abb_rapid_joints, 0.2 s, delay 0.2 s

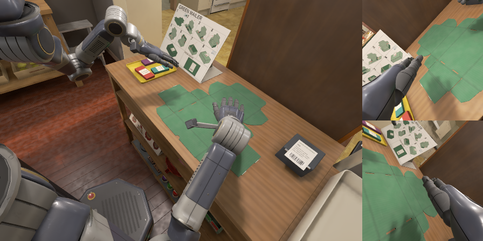R joints 33 45 -57 91 51 -60 -21, 574 -49 999, 27 16 -95, 59 75 29, 30, tips 55 104 75, 26 143 97, 4 154 102, -17 144 98, -39 121 88. L joints 70 45 -62 124 40 -98 21, 429 276 1038, 0 0 -100, -100 0 0, 29, tips 55 -104 74, 27 -143 97, 5 -153 102, -17 -145 98, -39 -121 88. Torso joints 636. Base. Camera 249 -320 1485, 31 55 -77, 91 -41 7
T_ROB_R: MoveAbsJ [33.0,44.5,-57.3,91.0,51.4,-59.8,-20.6], vmax, fine, tool0;
T_ROB_R: g_MoveTo 29.8;
T_ROB_R: Set_thumb [55.3,103.6,74.7];
T_ROB_R: Set_index [26.4,143.0,96.9];
T_ROB_R: Set_middle [4.1,153.8,101.8];
T_ROB_R: Set_ring [-17.3,144.5,97.8];
T_ROB_R: Set_little [-39.3,121.0,87.8];
T_ROB_L: MoveAbsJ [70.4,45.1,-62.3,123.8,40.2,-98.0,21.4], vmax, fine, tool0;
T_ROB_L: g_MoveTo 29.2;
T_ROB_L: Set_thumb [55.4,-104.1,74.2];
T_ROB_L: Set_index [26.7,-143.1,96.8];
T_ROB_L: Set_middle [4.6,-153.5,101.7];
T_ROB_L: Set_ring [-17.4,-144.9,97.6];
T_ROB_L: Set_little [-39.4,-121.0,87.8];
Set_torso [635.9];
Set_base [0.0,0.0,0.0];

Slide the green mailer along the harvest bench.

T_ROB_R: MoveAbsJ [41.5,44.6,-68.2,89.8,61.6,-52.9,-23.6], vmax, fine, tool0;
T_ROB_R: g_MoveTo 29.6;
T_ROB_R: Set_thumb [55.7,103.4,74.7];
T_ROB_R: Set_index [26.3,143.0,96.8];
T_ROB_R: Set_middle [4.0,153.8,101.7];
T_ROB_R: Set_ring [-17.3,144.6,97.7];
T_ROB_R: Set_little [-39.8,122.4,85.9];
T_ROB_L: g_MoveTo 29.1;
T_ROB_L: Set_thumb [54.6,-104.1,74.3];
T_ROB_L: Set_index [26.6,-143.1,96.7];
T_ROB_L: Set_middle [4.8,-153.1,101.8];
T_ROB_L: Set_ring [-17.2,-144.6,97.3];
T_ROB_L: Set_little [-40.4,-123.3,84.5];
Set_base [0.0,-0.1,0.0];
